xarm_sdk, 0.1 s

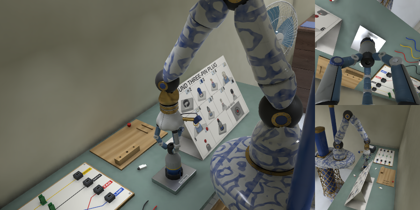R 368 102 150, 0 0 -100, 2 100 0, 27, tips 0 -22 145, 19 10 146, -18 10 146. Base. Camera -148 714 795, 58 -63 -51, -76 -64 -8
arm.set_servo_cartesian([367.8, 102.0, 149.5, -180.0, 0.2, 178.6])
arm.set_gripper_position(163)
arm.move_thumb(0.0, -21.7, 145.4)
arm.move_index(19.4, 10.3, 145.8)
arm.move_middle(-18.5, 10.5, 145.7)
base.move(0.0, 0.0, 0.0)

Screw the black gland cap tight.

arm.set_servo_cartesian([367.8, 102.2, 149.3, -179.9, 0.2, 149.7])
arm.set_gripper_position(73)
arm.move_thumb(0.0, -6.4, 138.3)
arm.move_index(-3.0, -1.6, 133.7)
arm.move_middle(1.3, -0.5, 134.9)
base.move(0.1, -0.1, 0.0)
